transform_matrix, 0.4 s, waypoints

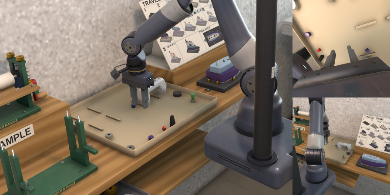R 425 196 82, 0 -1 -100, 100 8 0, 40. Base. Camera -758 1189 850, 68 -59 -44, -68 -73 -8
matrix: -0.082 0.997 -0.002 0.425 0.997 0.082 -0.011 0.196 -0.011 -0.003 -1.000 0.082; gripper: 0.040
base: 0.000 0.000 0.000

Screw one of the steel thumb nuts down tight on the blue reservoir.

matrix: -0.082 0.997 -0.003 0.426 0.997 0.082 -0.003 0.346 -0.003 -0.003 -1.000 0.059
